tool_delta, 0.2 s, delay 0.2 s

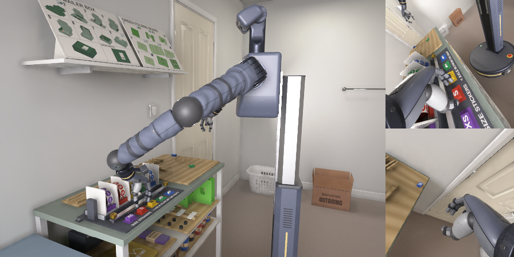R 98 299 1795, 0 100 0, -79 0 62, 35, tips 15 21 124, 23 71 125, 6 72 125, -10 40 66, -21 39 60. L -201 444 955, 0 100 1, -46 1 -89, 45, tips 15 -17 125, 24 -77 126, 6 -77 126, -10 -41 62, -21 -39 56. Base. Camera 492, 0 16 99, 100 0 0

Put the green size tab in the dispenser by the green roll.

R500500500500500500501t500500500i500500500m500501500r500500499l500500500 L499496490500500500493t500494499i500503499m500503499r500501503l500500503 B500500500
